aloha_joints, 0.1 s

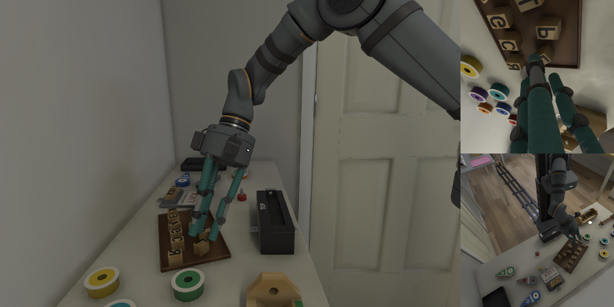R joints 24 1 36 93 18 64 -37, 630 -114 56, 23 42 -88, -41 -78 -47, 31. Torso joints 665. Base. Camera 459 311 320, 24 -94 -25, -97 -24 -4
[0.425, 0.023, 0.621, 1.632, 0.312, 1.124, -0.646, 0.24, 0.665, 0.000, 0.000, 0.000]

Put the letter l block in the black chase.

[0.419, 0.021, 0.635, 1.614, 0.312, 1.123, -0.637, 0.24, 0.665, 0.000, 0.000, 0.000]
